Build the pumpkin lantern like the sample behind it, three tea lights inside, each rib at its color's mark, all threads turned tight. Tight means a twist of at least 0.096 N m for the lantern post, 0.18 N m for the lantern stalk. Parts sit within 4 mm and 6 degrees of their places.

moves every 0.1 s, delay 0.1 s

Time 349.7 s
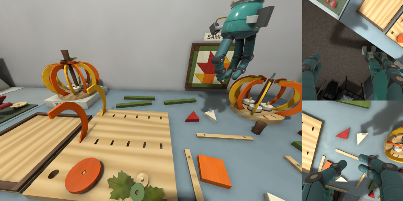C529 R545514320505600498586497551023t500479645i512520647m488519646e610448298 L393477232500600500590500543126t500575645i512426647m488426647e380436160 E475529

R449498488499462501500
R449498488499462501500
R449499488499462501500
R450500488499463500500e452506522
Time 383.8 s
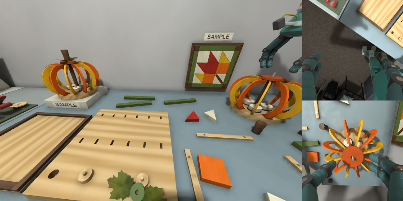C529 R612514342499600501501499600068t500457645i512542647m488542646e631442271 L396480233500600499591500542126t500575645i512426647m488426647e382439161 E475529

hold
hold
B496498500
B486491500
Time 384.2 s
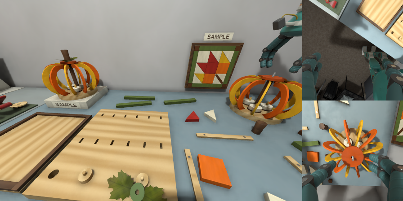C529 R612514342499600501501499600068t500457645i512542647m488542646e631442270 L396480232500600499591500542126t500575645i512426647m488426647e383439161 E475529

B472483500
B461477501
B454473501
B452471501
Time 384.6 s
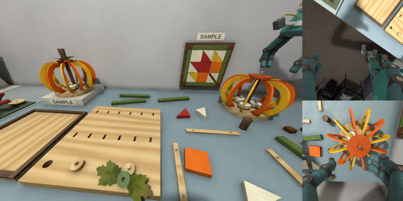C528 R616514340499600501500499600068t500457645i512542647m488542646e638442267 L400480229500600499590500543126t500575645i512426647m488426647e390440156 E475529

B455473501
B464478501
B475485501
B488493501
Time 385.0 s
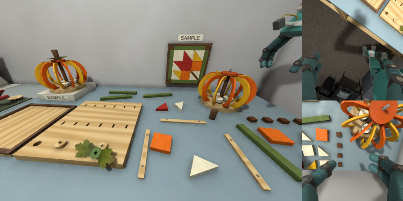C529 R615514337498600501500499600068t500457645i512542647m488542646e634442266 L399479227500600500590500543126t500575645i512426647m488426647e386439155 E475529

hold
hold
hold
hold
